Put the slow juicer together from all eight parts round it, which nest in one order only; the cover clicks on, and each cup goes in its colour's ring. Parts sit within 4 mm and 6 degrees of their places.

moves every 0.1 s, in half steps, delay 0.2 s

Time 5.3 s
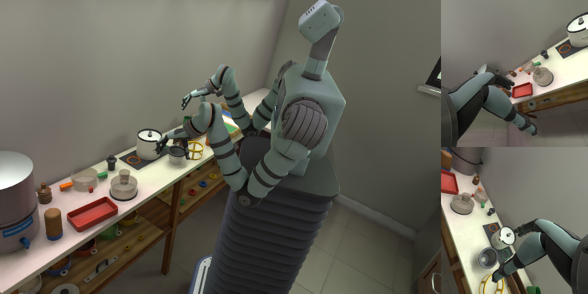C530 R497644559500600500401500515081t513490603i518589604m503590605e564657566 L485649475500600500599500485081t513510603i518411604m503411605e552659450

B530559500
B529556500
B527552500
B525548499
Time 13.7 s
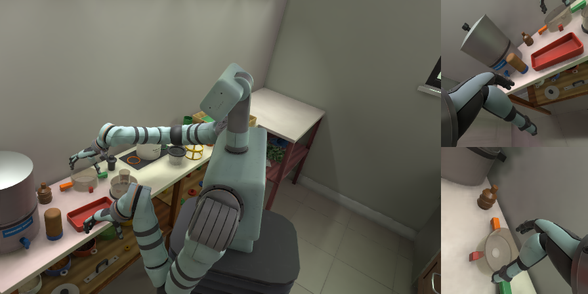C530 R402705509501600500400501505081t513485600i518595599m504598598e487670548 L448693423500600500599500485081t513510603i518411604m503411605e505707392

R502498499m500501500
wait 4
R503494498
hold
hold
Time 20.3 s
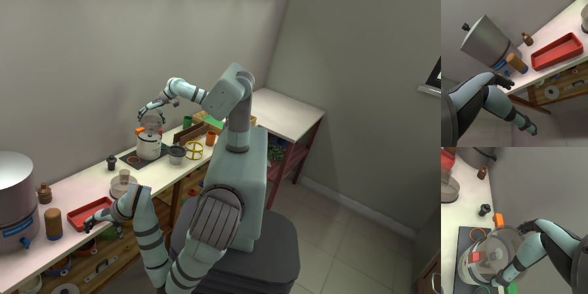C530 R452676581500600500402500481081t513483600i518594601m504593604e545646580 L448693423500600499599500485081t513510603i518411604m503411605e505707391

hold
R500504500500498500500
R497510502501496502500
R498518501501494502500
R502526499502492503500
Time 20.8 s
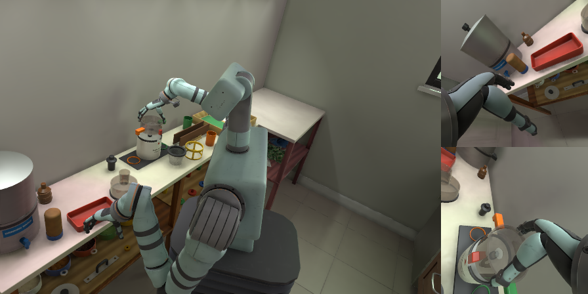C530 R452676582500600500402500480081t513483600i518594601m504593604e545647580 L448693423500600500599500485081t513510603i518411604m503411605e505707391

R503524498502494503500
R503516498
R502510496501502502500
R502506496501504502500
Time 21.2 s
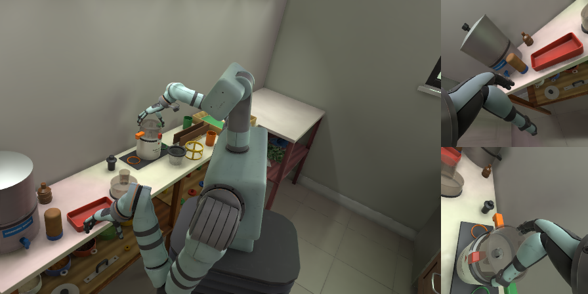C530 R451682582498600501403499475081t513483600i518594601m504593604e545651579 L448693423500600500599500485081t513510603i518411604m503411605e505707391

R503504498501504502500
R503502500500504500500
R502502499500506500500t497507502i500491503m500490502
R502504499500506500500
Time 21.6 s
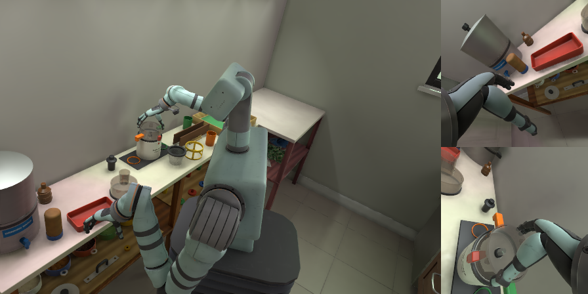C530 R451684582497600502403498477081t514483600i518594601m504593604e546653578 L448693423500600500599500485081t513510603i518411604m503411605e505707391

R503506500500504500500
R503506500500504500500
R503506500
Rt500507502i499490503
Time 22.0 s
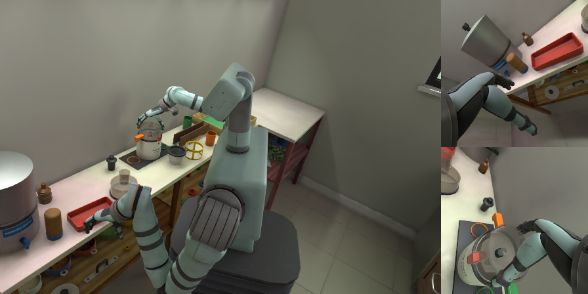C530 R451685582498600502402498481081t512483600i519594601m504593604e546653578 L448693423500600500599500485081t513510603i518411604m503411605e505707391

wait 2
Rt500503501i499495502m500494501
Rt499500500i500500501m500499500
Rt500499499i500501499m500501499
Rt499498499i500501499m500501499
Rt500498499i500501499m500502499
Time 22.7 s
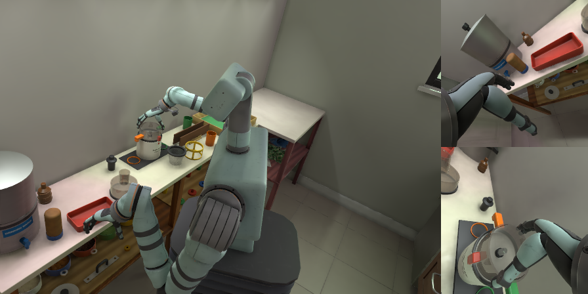C530 R451685582498600502402498482081t512482599i519595601m504594604e546653578 L448693423500600500599500485081t513510603i518411604m503411605e505707391

Rt500497499i500502499m500502499
Rt501494496i499506496m499508494
Rt499495497i499506495
Rt500498498i499504496m499505496
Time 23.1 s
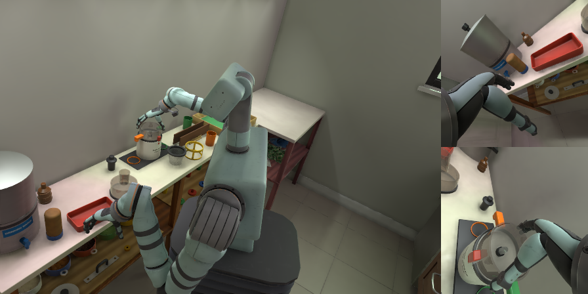C530 R451686582498600501402498482081t512479598i519599599m504597602e546654578 L448693423500600500599500485081t513510603i518411604m503411605e505707391

Rt501501500i499500500m500501499
hold
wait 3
R503482498
R506468498
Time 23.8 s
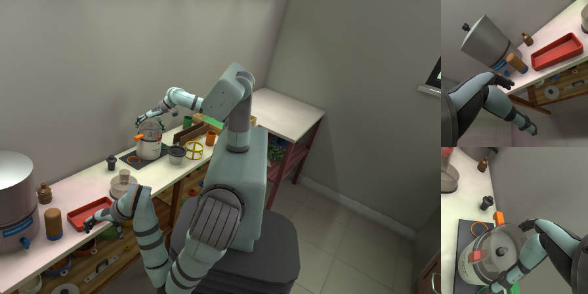C530 R451686582498600502402498482081t513477596i518602597m504603598e546654578 L448693423500600500599500485081t513510603i518411604m503411605e505707391

R520464502
R540464509500502500500t500502501i500496502m500496502
R569470516498506501500t500504502i500498501m500498500e558500492
R593480521498510501500t500505503i500496502m500497501e578516482
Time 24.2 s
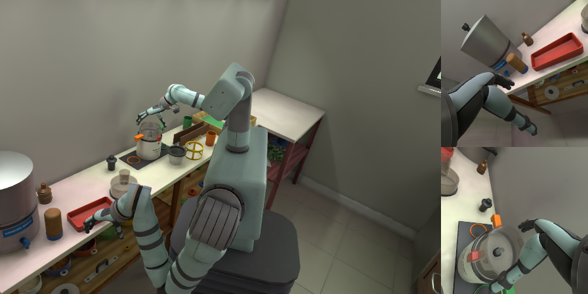C530 R453681582498600502402498482081t513477596i518602597m504603598e548650579 L448693423500600500599500485081t513510603i518411604m503411605e505707391

R604492525500512500500t500503502m500498502
R605502526499512498500i500499501m500499501
R604516525499510498500t500505502i500496502m500498501
R601528524499510498500t500499500i500500501m500499501
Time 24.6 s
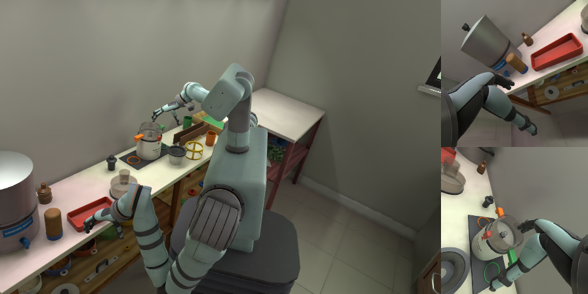C530 R471677587496600501401497488081t513481598i517598598m504600599e564652575 L448693423500600500599500485081t513510603i518411604m503411605e505707391

R594542522499512498500t500501501i500498501m500498501
R589554521499512498500t500498499i500501499m500500501e554544446
R578568517499512498500e540550445
R564574513500510497500e529548449
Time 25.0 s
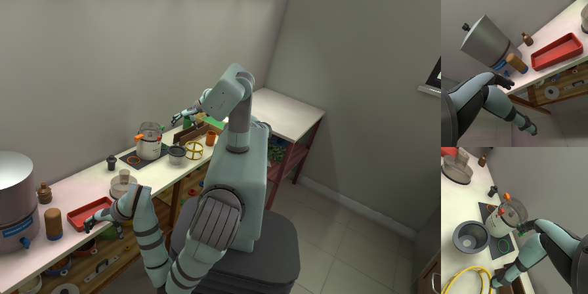C530 R493684593496600501400496497081t513482599i517597600m504598600e581659565 L448693423500600500599500485081t513510603i518411604m503411605e505707391

R543564509500506497500
R524548504500504500500
R511526501
hold
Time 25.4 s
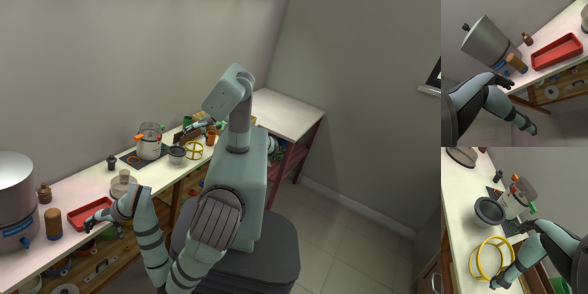C530 R507699596497600500400497504081t513482599i517597599m504598601e587669554 L448693423500600500599500485081t513510603i518411604m503411605e505707391

R503500498
hold
hold
hold
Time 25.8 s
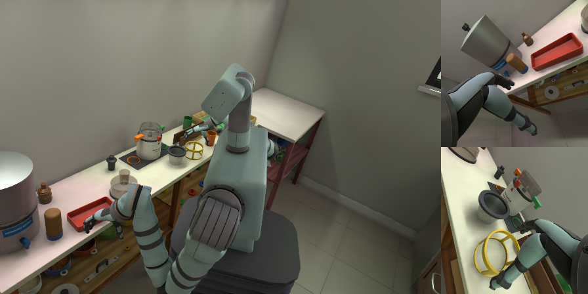C530 R508703597497600500400497505081t513481599i517597599m504598601e588671552 L448693423500600500599500485081t513510603i518411604m503411605e505707392

R499502498
R496510498499500498500
R496520498
R498524497
R500520497
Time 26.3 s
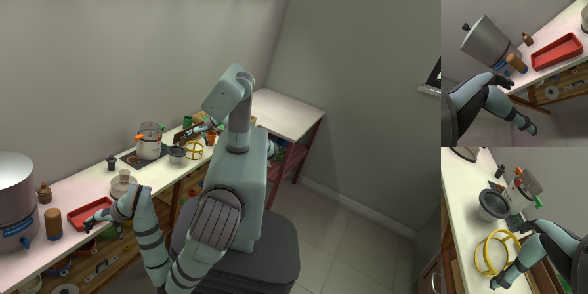C530 R508704597497600500400497505081t513481599i517597599m504598601e587672552 L448693423500600500599500485081t513510603i518411604m503411605e505707392

R500514497
R500506497
hold
hold
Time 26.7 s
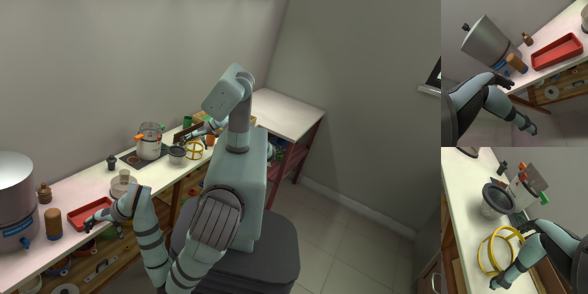C530 R507710597498600500400498505081t513481599i517597599m504598601e586675551 L448693423500600500599500485081t513510603i518411604m503411605e505707392

Rt500502501i500500501m500496502
Rt500504502i500498502m500494503
Ri500497502m500494503
Rt500503502i500494504m500494503
Ri500494503m500495502
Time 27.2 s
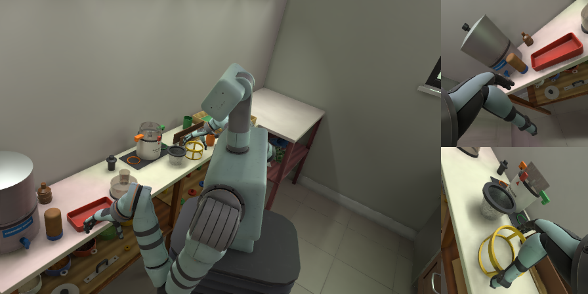C530 R507710597498600500400498505081t513484600i517597600m504594603e586675551 L448693423500600500599500485081t513510603i518411604m503411605e505707392

Ri500494503m500495501
Rt500498499m500499500
Rt500502500
Rt500507502i500496501m500499500
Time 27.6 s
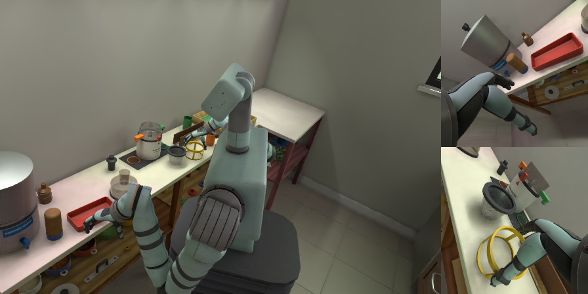C530 R507710597498600500400498505081t513484601i517591603m504589605e586675551 L448693423500600500599500485081t513510603i518411604m503411605e505707392

Rt500511503i500494502m500497501
hold
Rt500509502i500492503m500495501
Rt499507502m500493501
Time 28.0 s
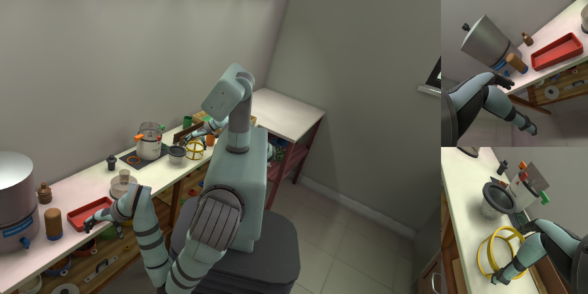C530 R507710597498600500400498505081t513487602i518591603m504590605e586675551 L448693423500600500599500485081t513510603i518411604m503411605e505707392

Ri500489504
hold
R502492499502500499500
R502486499i499492503m500495501
R502474499
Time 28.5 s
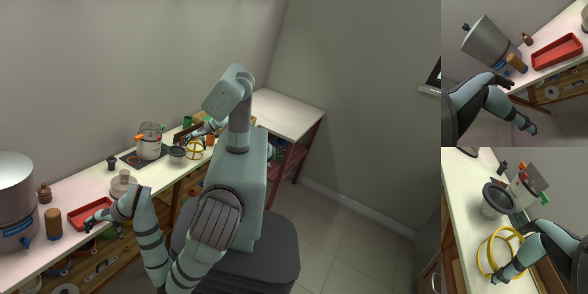C530 R507710597498600500400498505081t513487602i518591604m504589605e586675551 L448693423500600500599500485081t513510603i518411604m503411605e505707392

R502462499
R500462497
R502468496
R503480498e500496503
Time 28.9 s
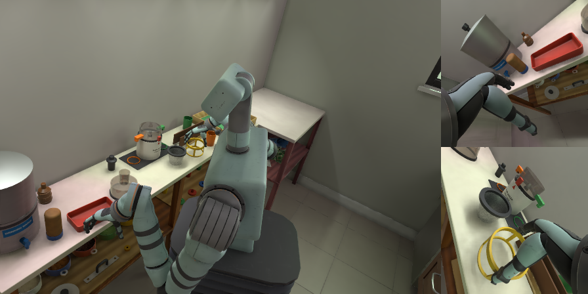C530 R507705597498600500400498505081t513487602i518591604m503589606e587672553 L448693423500600500599500485081t513510603i518411604m503411605e505707392

R502492499
hold
hold
R499482498
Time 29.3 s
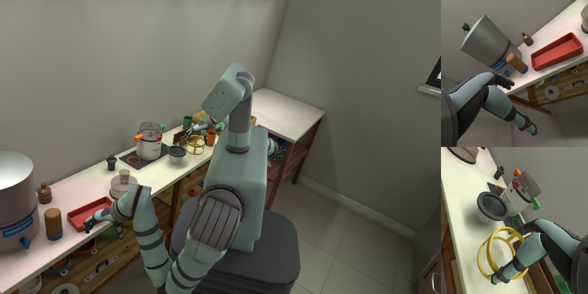C530 R507702597498600500400498505081t513487602i518591604m503589606e587670553 L448693423500600499599500485081t513510603i518411604m503411605e505707391

R495464497500498500500
R488440494500490500500
R481420492500482500500
R471408490500476500500
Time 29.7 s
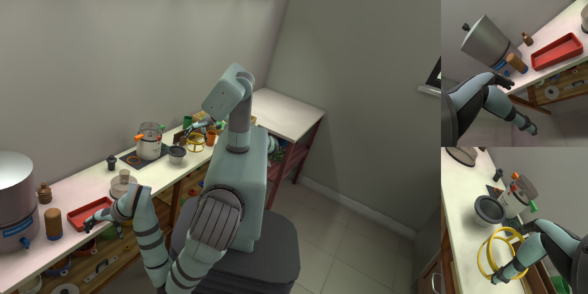C530 R506697597498600500400498503081t513487602i518591604m503589606e587668555 L448693423500600500599500485081t513510603i518411604m503411605e505707391

R462406487498472501500
R452410485498472501500e456450548
R442416482501472502500e449450545
R431428478501472502500e436448545
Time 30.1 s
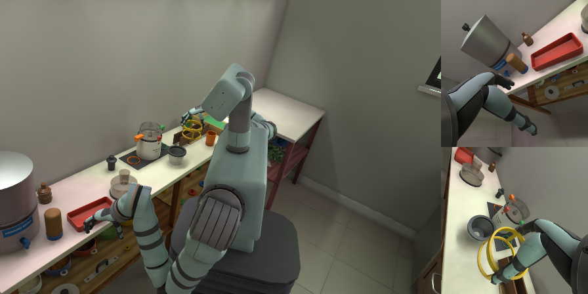C530 R498677594498600499401498484081t513487602i518591604m503589606e583655565 L448693423500600500599500485081t513510603i518411604m503411605e505707391

R422440475500474500500
R415458473500474500500
R408474471498472501500
R404490469500472503500
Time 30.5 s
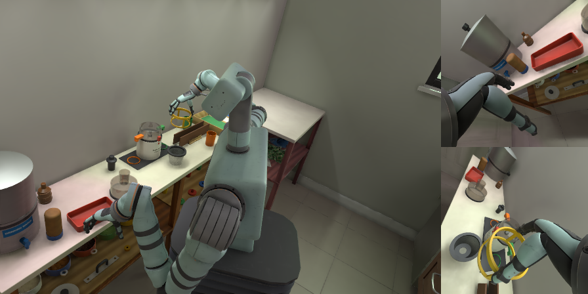C530 R482663590499600499407499464081t513487602i518591604m503589606e570643575 L448693423500600499599500485081t513510603i518411604m503411605e505707391

R407504469500474503500
R416516472501478502500
R430522479501482502500
R453520486500490503500
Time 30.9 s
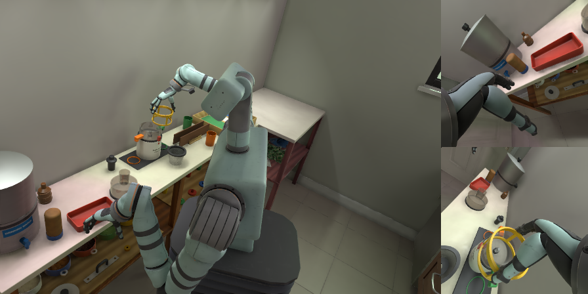C530 R461663584499600498416498445081t513487602i518591604m503589606e551633580 L448693423500600499599500485081t513510603i518411604m503411605e505707391

R477512490
R492506493
R499502496501500502500
R499498496
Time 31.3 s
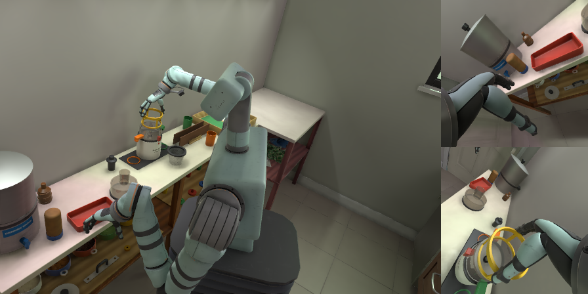C530 R452667582499600498420498440081t513487602i518591604m503589606e540631581 L448693423500600499599500485081t513510603i518411604m503411605e505707391

R499498496
hold
hold
Ri498492503m502495501
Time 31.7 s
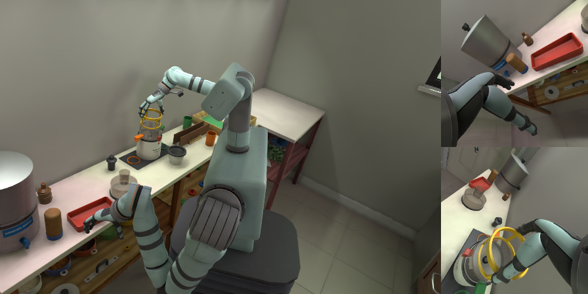C530 R451667581498600499420498440081t513487602i518591604m503589606e539631581 L448693423500600500599500485081t513510603i518411604m503411605e505707391

hold
hold
hold
hold
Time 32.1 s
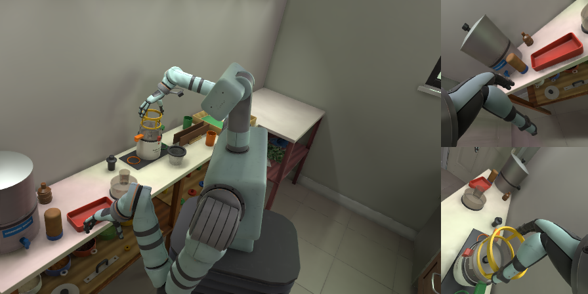C530 R451667581498600499420498440081t513487602i517591603m504589606e539632581 L448693423500600500599500485081t513510603i518411604m503411605e505707391

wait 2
R503504498
R503514498
R502524499
R500530497
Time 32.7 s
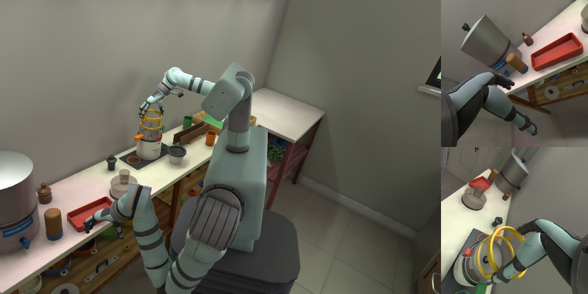C530 R451669581498600499420498440081t513487602i517591603m504589606e540632581 L448693423500600500599500485081t513510603i518411604m503411605e505707391

R502532496
R503532498
R503528498
R503522498500500503500
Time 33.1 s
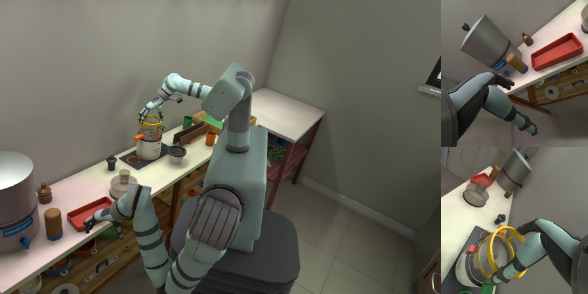C530 R451676581498600499420498440081t513487602i517591603m504589606e540636581 L448693423500600500599500485081t513510603i518411604m503411605e505707391

R503516498i500492502m500494500
R502510499500500500500
hold
hold
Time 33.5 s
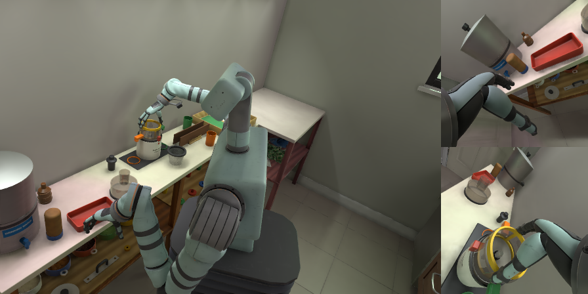C530 R452682581497600498420497440081t513487602i517591603m504589606e540640581 L448693423500600500599500485081t513510603i518411604m503411605e505707391

Rt500506501i499494502m500496501
Rt500502501i500498501m500499501
Rt500499500i500501500m500501500
Rt500498499i500501499m500501499
R503498498t500499499i500502499m500502499
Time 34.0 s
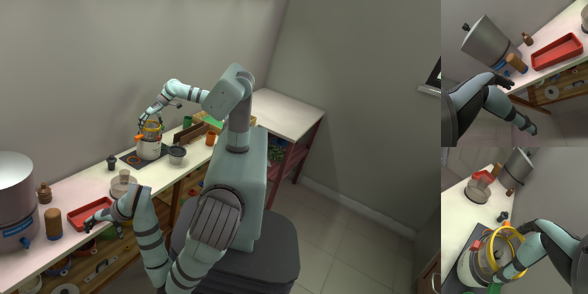C530 R451682581498600498420497440081t513487602i518591603m504590605e540641581 L448693423500600500599500485081t513510603i518411604m503411605e505707391

R503498498t500498498i500502498m500503498
Rt498495497i500505497m500507496
Rt500496498m500509495
Rt500498499m500506497
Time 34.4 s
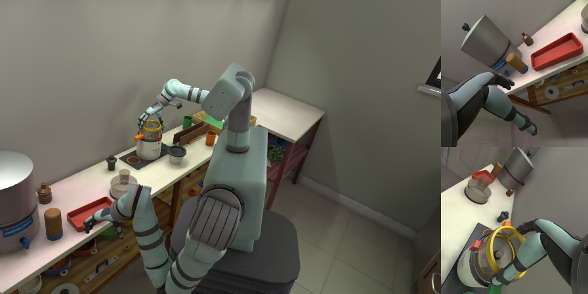C530 R452682581498600498420497440081t513484600i518593602m504591604e540641581 L448693423500600500599500485081t513510603i518411604m503411605e505707391

Rm499502499
hold
hold
R502484499
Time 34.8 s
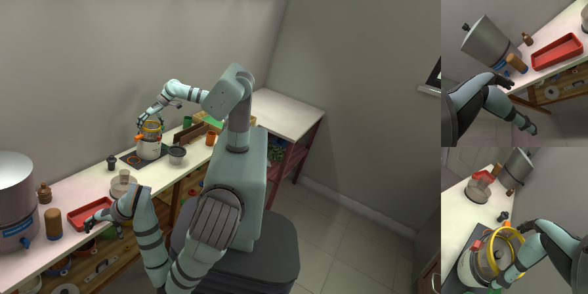C530 R452682581498600498420497440081t513481599i518597600m504599600e540641581 L448693423500600500599500485081t513510603i518411604m503411605e505707391

R504470499
R515466496
R531468494500498500500
R557480488500494500500
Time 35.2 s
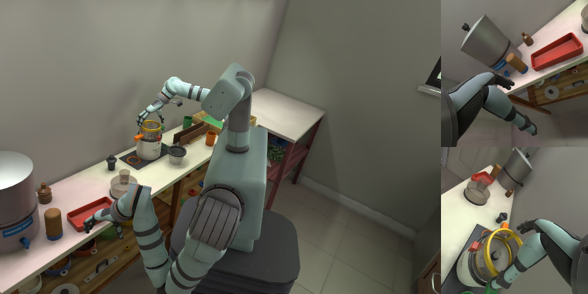C530 R452679581498600498420497440081t513481599i518597600m503599600e540639581 L448693423500600500599500485081t513510603i518411604m503411605e505707391

R580494482500490500500
R592512481500488500500
R592528481500488500500
R584548484499488498500
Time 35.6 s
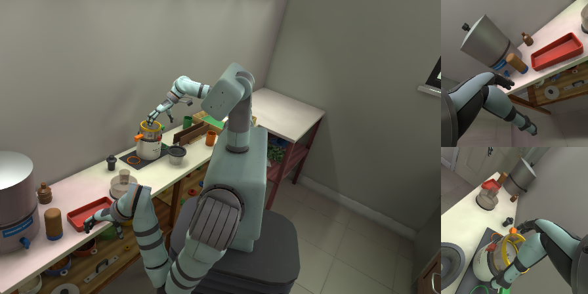C530 R465676579497600498423497436081t513481599i518597600m503599600e551636580 L448693423500600500599500485081t513510603i518411604m503411605e505707391

R573562485499488498500
R557572488500490497500
R541572490500490497500
R525558493
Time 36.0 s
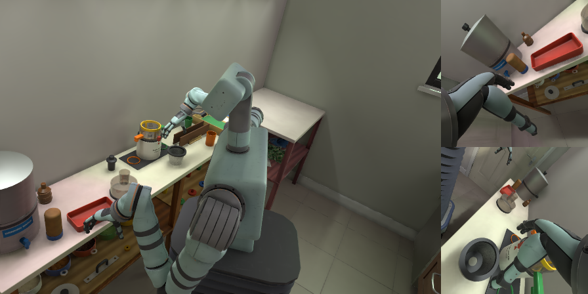C530 R482688576497600498429497430081t513481599i518597600m503599600e567646575 L448693423500600500599500485081t513510603i518411604m503411605e505707391

R513536494500496500500
R508516497
R503504498
hold
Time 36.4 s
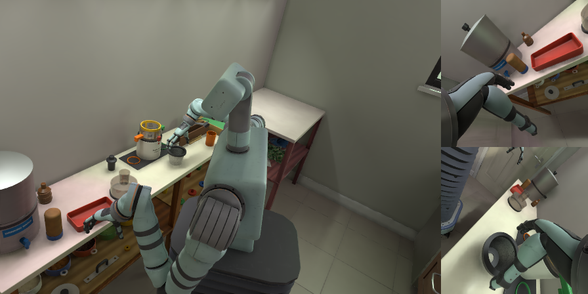C530 R487700575498600498432497427081t513481599i518597600m503599600e570653572 L448693423500600500599500485081t513510603i518411604m503411605e505707391

R502498499
hold
hold
hold
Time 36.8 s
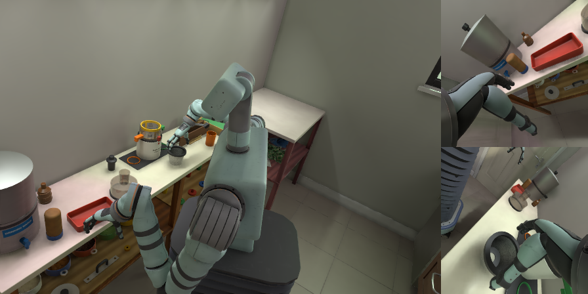C530 R487700575498600498432497427081t513481599i518597600m503599600e570653572 L448693423500600500599500485081t513510603i518411604m503411605e505707391

R500504497
R499512498
R497520500
R499526498
R500524497
